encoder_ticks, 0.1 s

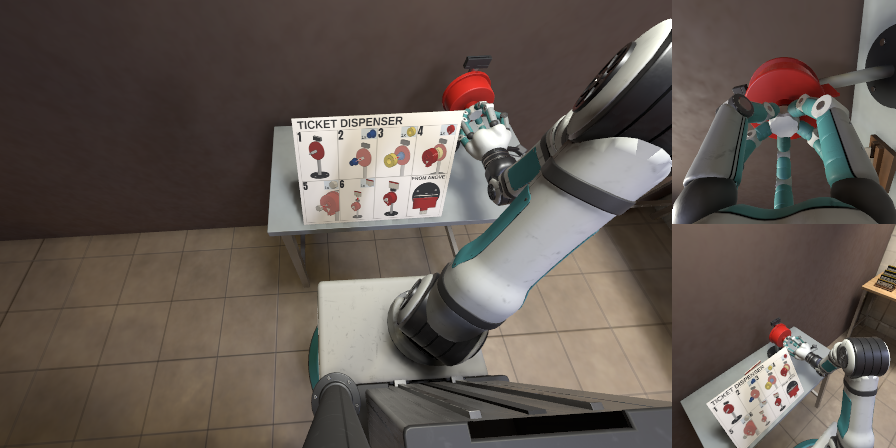R joints 41 20 135 -44 -72 -96, 588 -239 201, 100 1 0, -1 92 -39, 30, tips 0 -22 145, 21 -8 145, 14 18 145, -14 19 145, -21 -6 145. Torso joints 565. Base. Camera 6 182 692, 47 -3 -88, -6 -100 0
2517,2279,3579,1542,1231,957,30,0,-22,145,21,-8,145,14,18,145,-14,19,145,-21,-6,145,565,0,0,2048

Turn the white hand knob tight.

2518,2275,3580,1540,1238,1251,15,0,0,131,-8,4,124,-6,-7,123,6,-9,122,10,2,124,565,0,0,2048
